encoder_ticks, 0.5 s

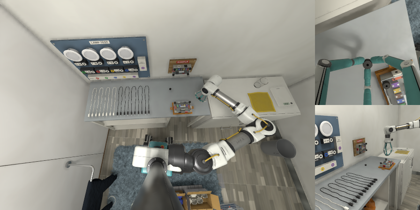R joints 92 65 -98 113 85 -81 -90, 560 -341 76, 1 0 -100, -74 67 0, 16, tips 0 -14 199, 12 7 199, -14 8 199. Torso joints 342. Base. Camera 106 3 1044, 34 4 -94, 10 -99 0
3091,2789,937,3336,3015,1123,1028,16,0,-14,199,12,7,199,-14,8,199,342,0,0,2048

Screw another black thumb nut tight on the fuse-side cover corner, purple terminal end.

3099,2840,913,3534,2984,1117,429,2,0,-2,195,-4,-3,192,2,-1,193,340,0,0,2048
